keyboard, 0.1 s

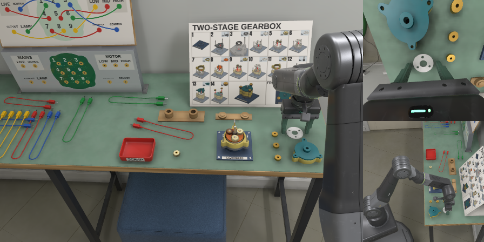R 318 847 759, 0 100 0, -100 0 8, 66. Base. Camera 861, -6 71 70, 100 8 0

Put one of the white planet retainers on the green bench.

> z2
